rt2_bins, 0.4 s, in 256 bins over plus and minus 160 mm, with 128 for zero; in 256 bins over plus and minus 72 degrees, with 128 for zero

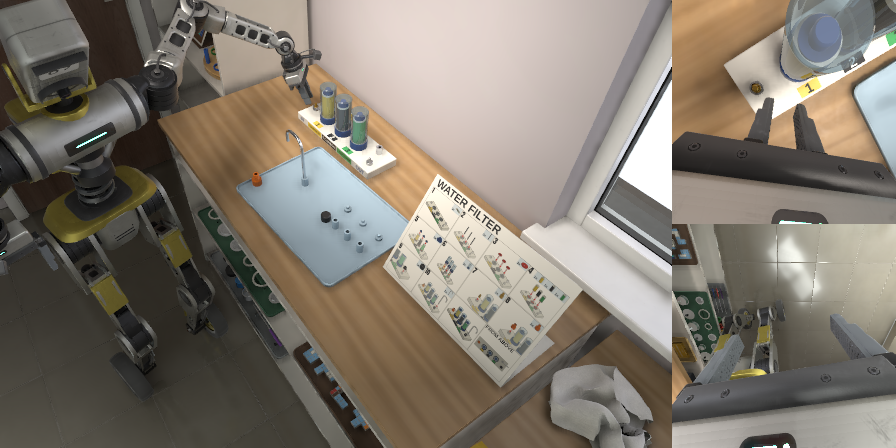R 288 -283 298, 0 0 -100, 0 -100 0, 110. L 67 728 110, 26 21 -94, 58 -82 -2, 26. Base. Camera 1129 -305 1111, -45 50 -74, 74 67 0

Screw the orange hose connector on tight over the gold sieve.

0 128 128 128 128 128 128 0 142 79 135 125 134 100 187 128 128 128
